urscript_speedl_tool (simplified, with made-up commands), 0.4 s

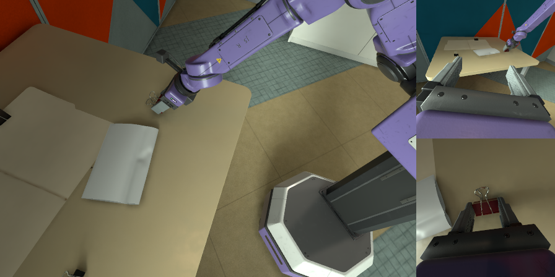R -81 559 459, -54 82 19, 33 0 94, 51. L 250 392 -81, -78 7 62, 62 10 78, 94. Camera 581, 9 85 52, 99 -10 0

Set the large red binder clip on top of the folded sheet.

right: speedl(in_tool([0.078, -0.120, -0.082, 0.15, 0.00, -0.22]), a=5)
right: rq_move(134)
left: speedl(in_tool([0.000, 0.000, 0.000, 0.00, 0.00, 0.00]), a=5)
left: rq_move(0)
